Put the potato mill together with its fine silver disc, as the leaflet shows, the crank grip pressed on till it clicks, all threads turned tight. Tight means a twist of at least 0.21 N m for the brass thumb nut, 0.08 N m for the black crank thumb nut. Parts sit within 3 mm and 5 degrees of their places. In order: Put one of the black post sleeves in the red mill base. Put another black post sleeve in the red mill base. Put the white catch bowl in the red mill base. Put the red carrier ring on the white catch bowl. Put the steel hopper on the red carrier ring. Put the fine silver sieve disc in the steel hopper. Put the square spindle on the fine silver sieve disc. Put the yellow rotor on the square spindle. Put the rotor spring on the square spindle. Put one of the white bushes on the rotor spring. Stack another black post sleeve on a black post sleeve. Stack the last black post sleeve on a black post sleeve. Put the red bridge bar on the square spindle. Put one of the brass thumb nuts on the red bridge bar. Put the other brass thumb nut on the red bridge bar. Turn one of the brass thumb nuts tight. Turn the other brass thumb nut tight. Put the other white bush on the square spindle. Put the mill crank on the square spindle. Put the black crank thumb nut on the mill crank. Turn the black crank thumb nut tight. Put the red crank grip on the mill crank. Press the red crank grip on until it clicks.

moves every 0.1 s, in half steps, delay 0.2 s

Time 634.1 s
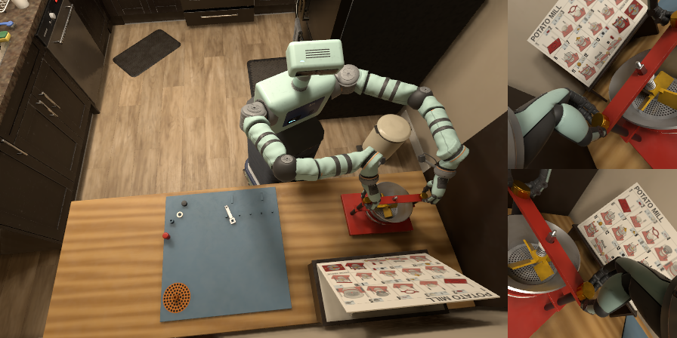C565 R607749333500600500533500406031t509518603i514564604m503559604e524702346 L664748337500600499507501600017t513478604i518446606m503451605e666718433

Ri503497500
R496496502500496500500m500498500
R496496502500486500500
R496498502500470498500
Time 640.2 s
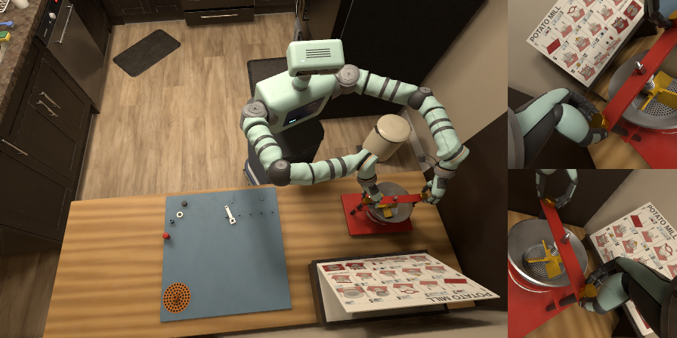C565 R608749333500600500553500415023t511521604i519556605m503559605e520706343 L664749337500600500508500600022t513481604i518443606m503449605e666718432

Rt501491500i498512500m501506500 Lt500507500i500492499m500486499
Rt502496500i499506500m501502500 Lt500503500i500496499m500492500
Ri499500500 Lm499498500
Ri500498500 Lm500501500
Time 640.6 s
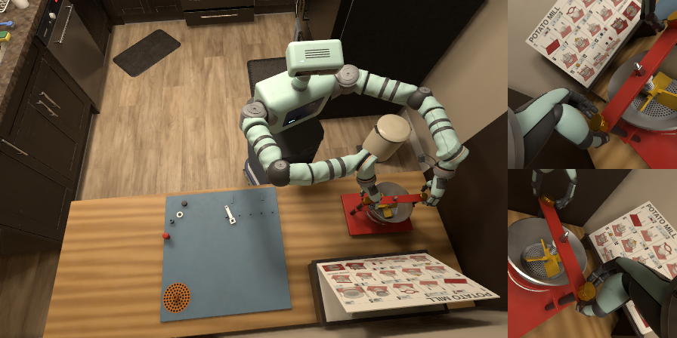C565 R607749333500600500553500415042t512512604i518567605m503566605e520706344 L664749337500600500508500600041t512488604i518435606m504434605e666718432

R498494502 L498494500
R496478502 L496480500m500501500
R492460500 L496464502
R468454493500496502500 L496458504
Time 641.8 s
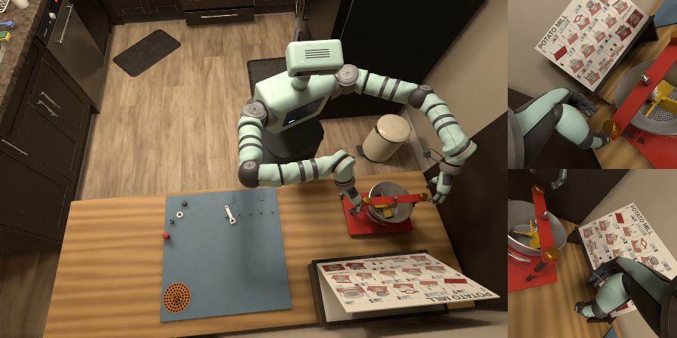C565 R576736323496600496565500424040t513513604i517566605m503565605e488702341 L664740337500600500508500600040t513487604i518435605m504435605e665714431

R405484472498488506500
R405484472498488506500
R405484472498488506500
R407484474498488506500
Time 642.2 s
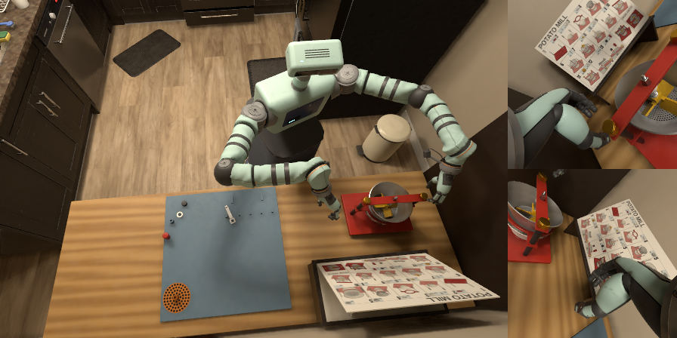C565 R557733317493600494571501430040t513513604i517566605m503565605e469704345 L664740337500600500508500600040t513487604i518435605m504435605e665714431

R411484476498488506500
R426486480498490504500
R446490485498492504500
R470494491
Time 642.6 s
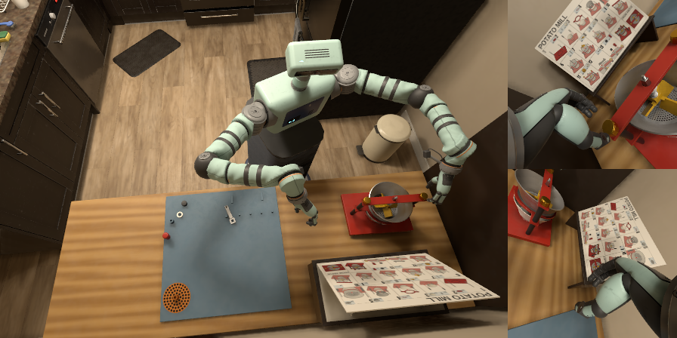C565 R537730311490599492578503437040t513513604i517566605m503565605e454704353 L663740337500600500508500600040t513487604i518435605m504435605e665714431

hold
R500496502
hold
hold
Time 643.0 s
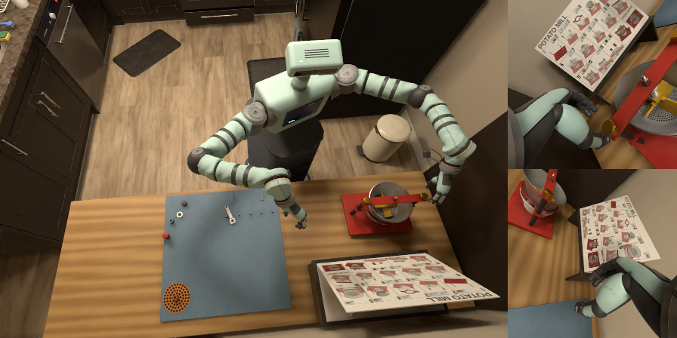C565 R532729309489599491579503439040t513513604i517566605m503565605e452705354 L664740337500600500508500600040t513487604i518435605m504435605e665714431

hold
R502498504
R502498504 L502498504
hold
hold
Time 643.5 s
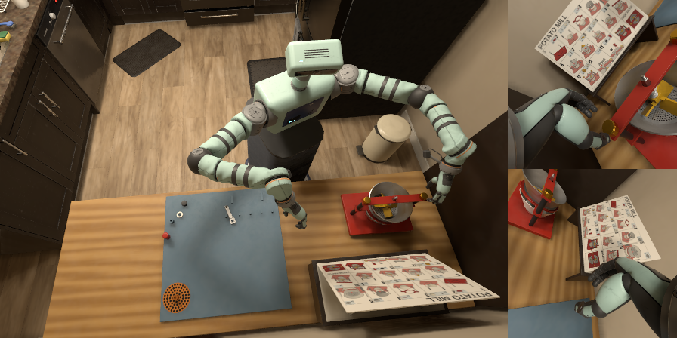C565 R532729309489599491579503439040t513513604i517566605m503565605e452705354 L664740337500600500508500600040t513487604i518435605m504435605e665714431

hold
Li499499500
Lt500505501i498493501m500508497
Lt500514501i497484501m500522483
Lt500520500i496480499m501527467
Lt500518498i496484497m502519463
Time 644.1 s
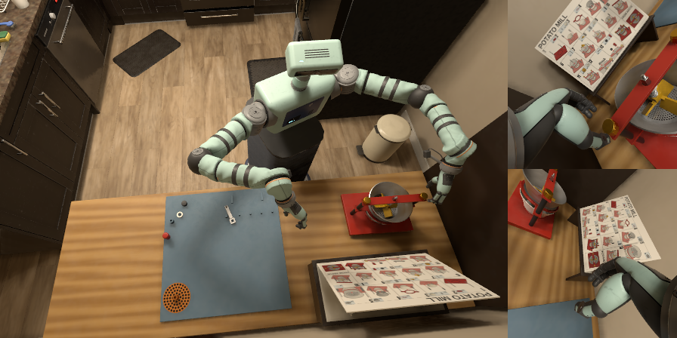C565 R532729309489599491579503439040t513513604i517566605m503565605e452704354 L664740337500600500508500600044t512493605i516427607m503444600e665714431

hold
Li499497499m500502491
Lm500500496
Lm500500498
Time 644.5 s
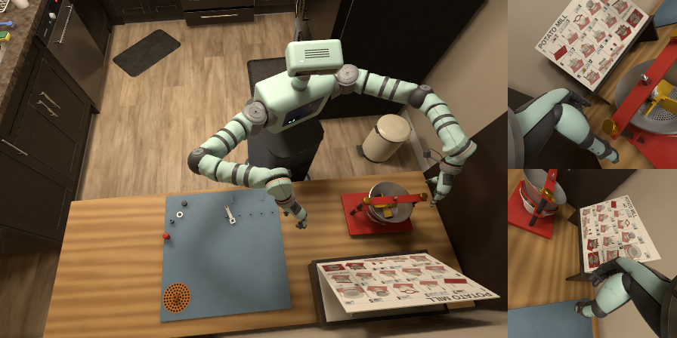C565 R532729309489599491579504439040t513513604i517566605m503565605e452704354 L664740337500600500508500600059t512510603i513413605m505463564e665714431

hold
hold
B500500496
B500499490
B500499483
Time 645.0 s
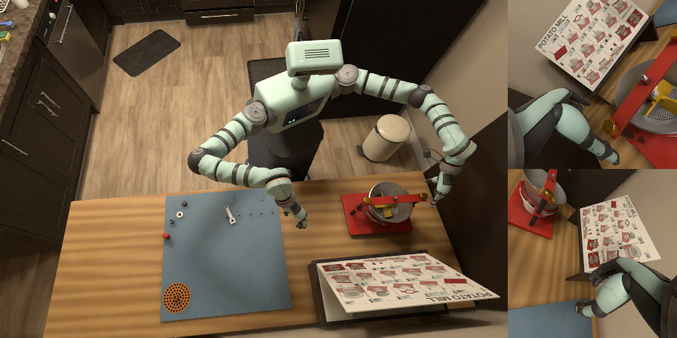C565 R531729310488599491579504438040t513513604i517566605m503565605e452704354 L663740336500600500509500600060t512510603i513411604m505463563e665714431

B499498475
B499498468
B499497462
B499497456
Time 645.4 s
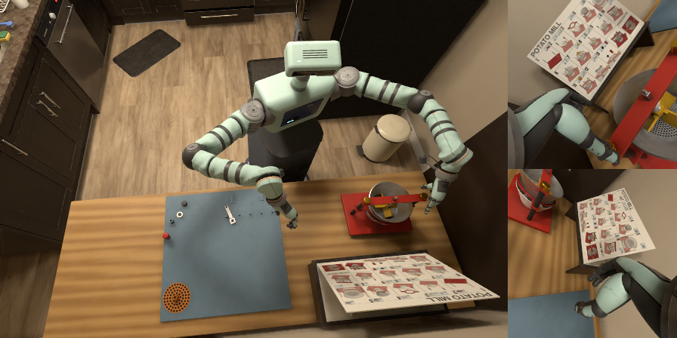C565 R518729311488599492573504432040t513513604i517566605m503565605e444704361 L652740326500600500517500598060t512510603i513411604m505463563e662714422

B498497449
B498496443
B498495439
B498495434
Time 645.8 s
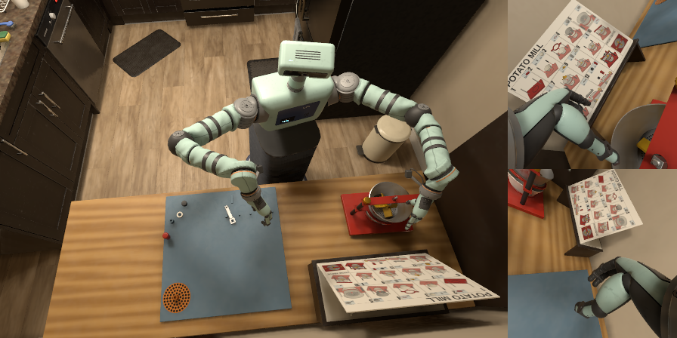C565 R496729315487599494563504422040t513513604i517566605m503565605e429704377 L631740311500600500531500595060t512510603i513411604m505463563e654714403

L498496502 B498496430
B498495426
B498495423
B498495421
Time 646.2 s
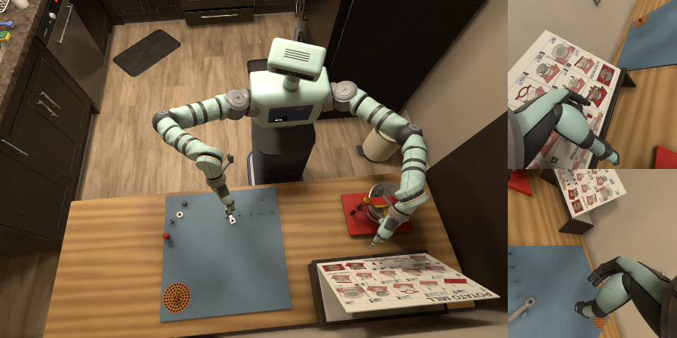C565 R461729329486599497542504409040t513513604i517566605m503565605e412704402 L591740293500600500553500585060t512510603i513411604m505463563e637714380

B498495419
B498494418
B497494417
B497494418
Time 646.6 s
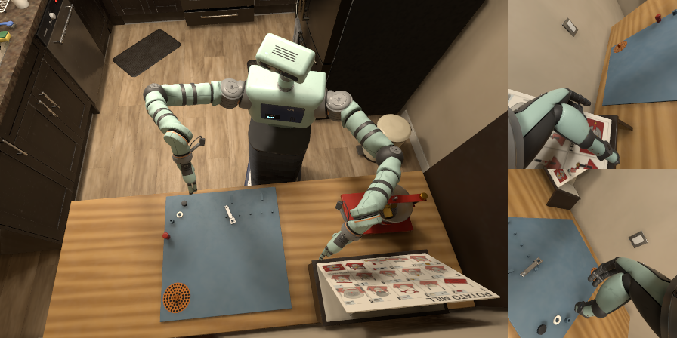C565 R433729349485599500522504402040t513513604i517566605m503565605e400704434 L552740286500600500570500571060t512510603i513411604m505463563e613714357

B498494419
B498495420
B497495422
B498495425
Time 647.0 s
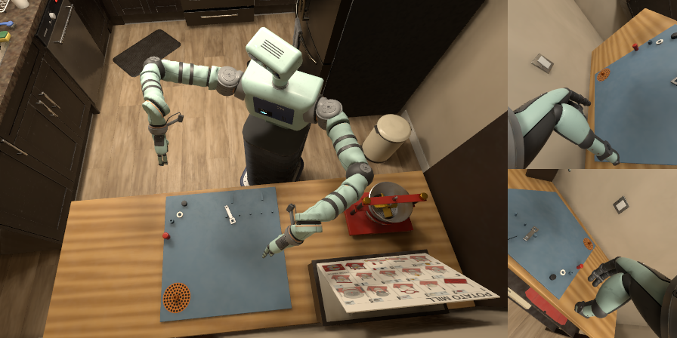C565 R406729379486599504497503400040t513513604i517566605m503565605e396704470 L506740288500600500586500551060t512510603i513411604m505463563e583714342

B498495429
B498495432
B498496437
B498496442
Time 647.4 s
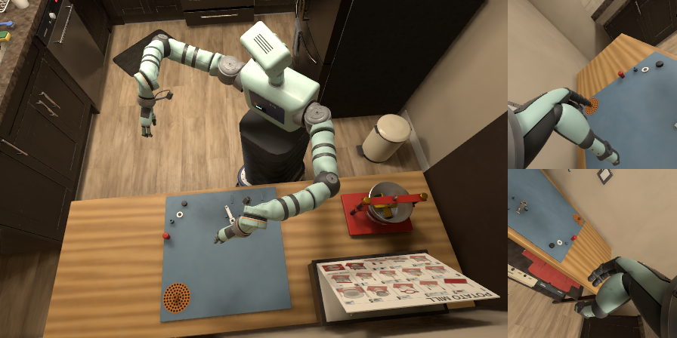C565 R390729410487599507474503403040t513513604i517566605m503565605e401704501 L467740299500600500595500531060t512510603i513411604m505463563e554714335

L504498500500500500500 B498496447
B499497453
B499498460
B499498466
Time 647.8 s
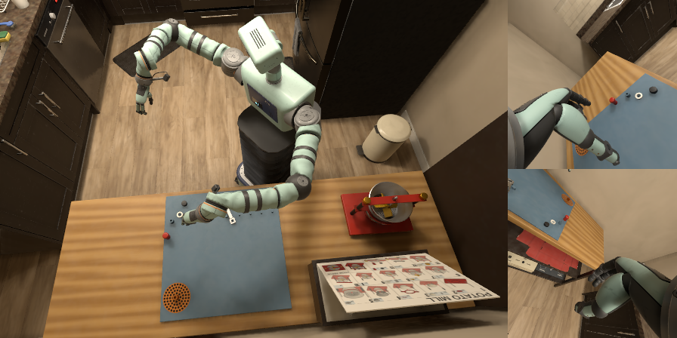C565 R383729436488599509459503409040t513513604i517566605m503565605e408704523 L440740314500600500599500515060t512510603i513411604m505463563e532714334

B499498473
B500498480
B500499487
B500500494
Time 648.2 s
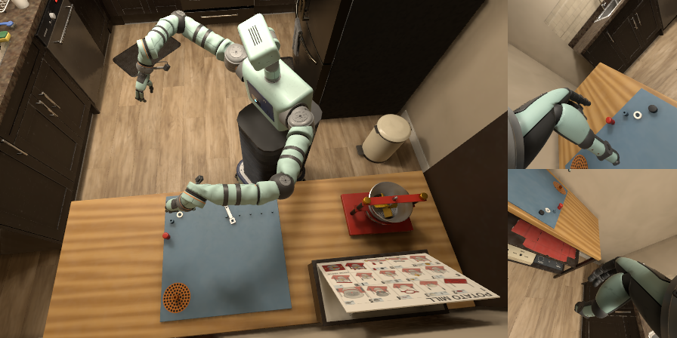C565 R381729449489599510451503413040t513513604i517566605m503565605e414705534 L427740322500600500600500506060t512510603i513411604m505463563e521714335

hold
hold
L498520504t500492501i500504501
L490546510500502500500t501489498i500509500
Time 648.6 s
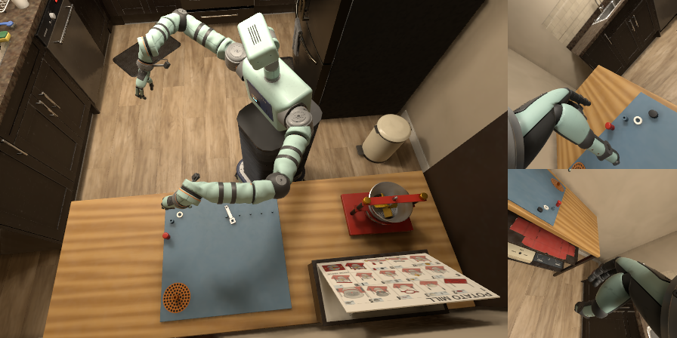C565 R381729450489599510450504413040t513513604i517566605m503565605e414705535 L426740323500600500600500505060t512510603i513411604m505463563e519714335

L484568514500504500500t500486492i500511496
L480584515500504500500t500488487i500513488
L480590515500504500500t500490488i500511487
L480592515500504502500t500495493i500509491
